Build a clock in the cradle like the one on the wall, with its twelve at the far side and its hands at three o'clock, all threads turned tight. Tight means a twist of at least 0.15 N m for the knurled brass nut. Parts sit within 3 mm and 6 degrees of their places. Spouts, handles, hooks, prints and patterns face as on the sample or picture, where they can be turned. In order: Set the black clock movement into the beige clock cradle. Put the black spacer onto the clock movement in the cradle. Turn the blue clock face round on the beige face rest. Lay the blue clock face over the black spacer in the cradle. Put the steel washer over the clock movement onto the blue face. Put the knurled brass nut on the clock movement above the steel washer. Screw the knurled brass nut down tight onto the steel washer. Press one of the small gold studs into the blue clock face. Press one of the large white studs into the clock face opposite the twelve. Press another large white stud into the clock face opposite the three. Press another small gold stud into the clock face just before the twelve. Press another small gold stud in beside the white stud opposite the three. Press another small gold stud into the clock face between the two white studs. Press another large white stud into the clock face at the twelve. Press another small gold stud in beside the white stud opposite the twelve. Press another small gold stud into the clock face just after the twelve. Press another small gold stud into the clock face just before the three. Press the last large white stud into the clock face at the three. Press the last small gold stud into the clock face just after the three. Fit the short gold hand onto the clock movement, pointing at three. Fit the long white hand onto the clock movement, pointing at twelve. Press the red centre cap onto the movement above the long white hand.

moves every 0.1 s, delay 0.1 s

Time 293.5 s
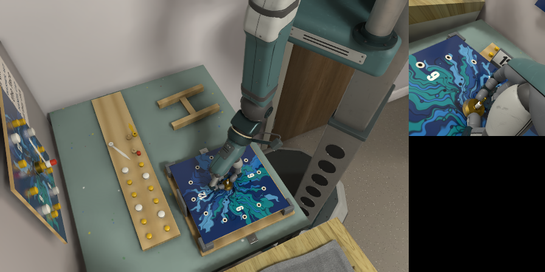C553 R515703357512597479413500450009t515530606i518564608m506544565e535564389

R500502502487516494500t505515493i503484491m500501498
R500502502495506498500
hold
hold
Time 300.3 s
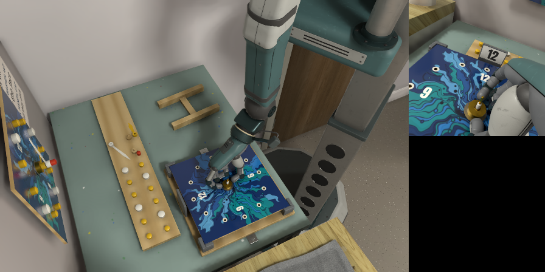C553 R515702356513591461406500467015t511526606i517569608m507544565e534568389

R499497502501500500500t504500501m500500506
R500492501506494502500t503500501m500501505
R500486499512486505500t502503500i500497500
R498480498511486505500i501497499
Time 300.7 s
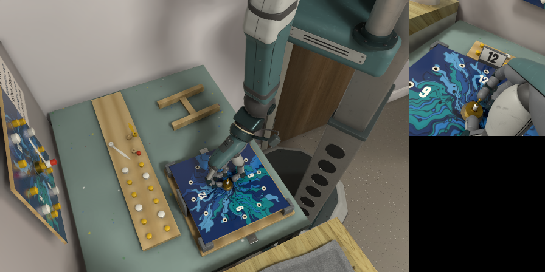C553 R515700357513594468408500461015t516525607i517569608m507543573e534565389

R494477499507491504500t501502500i500498500
R484477501505494505500t501504499i501496499
R473479501506494506500t501500500i500499500
R461485500507494507500t500503499i500496499
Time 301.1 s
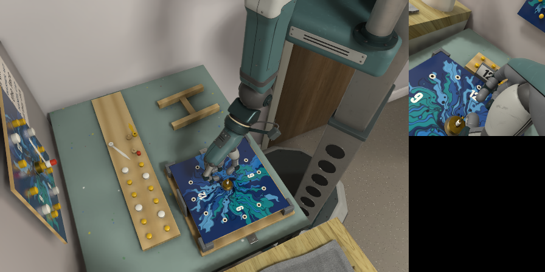C553 R510691357509598480414497449010t517529606i518565607m507544574e536554393

R452492501508493508500t500499501i500501501
R447499501509493508500
R447505502509493508500
R449511502509492508500t500499500
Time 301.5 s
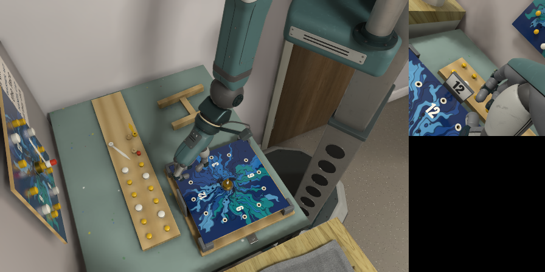C553 R489688357499600493420495440010t518529607i518565608m507544574e531553398

R450516503509492508500
R454524503508492508500
R460531502508492507500
R473531502507493505500
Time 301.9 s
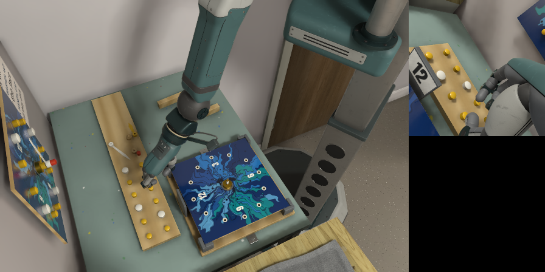C553 R468697358488599505429495430011t518529606i518565608m507544574e524564401

R487526501504494504500
R496516501502497503500
R499506501
hold
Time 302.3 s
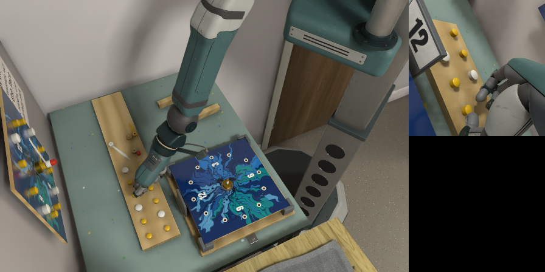C553 R462706358483598510434496425011t518529606i518565608m507544574e521577401

hold
R501504500
R500508500i500499500
R500509500t500503499i500497499
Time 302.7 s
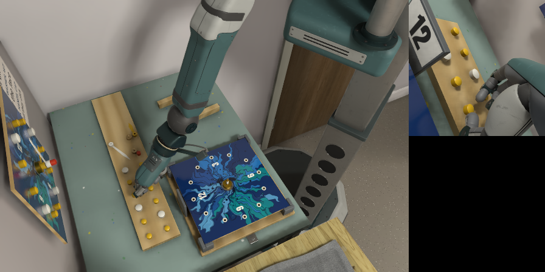C553 R462707358483598510434496425011t518529606i518565608m507544574e521578401

R500508500t500501500i500499500
Rt500502499i500498499
Rt500500501i499500500
Rt500501500i500498500
R500501500t501503499i501496499m500500497
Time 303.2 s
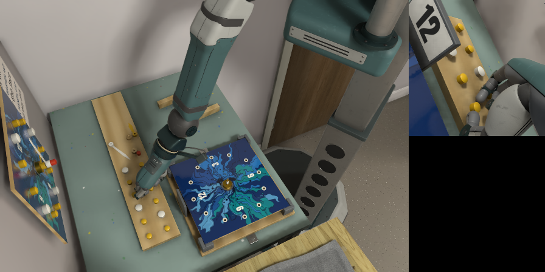C553 R462710358483598509434496425008t517530606i518563607m507544574e520581401

Rt501505498i501494498
Rt501505498i501495498m500500497
Rt500504499i500496499m500500497
Rt500502500i500498500m500500497
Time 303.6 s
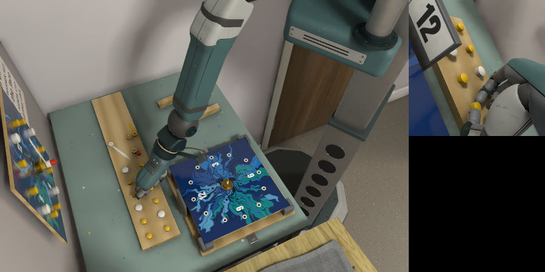C553 R462710358483598509434496425002t518534605i519559606m507544570e520581401

Rt500500501i500500501m500500497
Rm500500497
Rt500501500i500499500
hold
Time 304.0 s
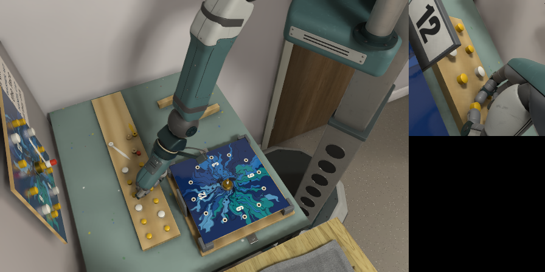C553 R462710358483598509434496425002t518534606i518559607m507544566e520581401

R500499501
R500496501t500502499i500497499
R500490500t500502500
R501485500i500498500m500500501
R506481502
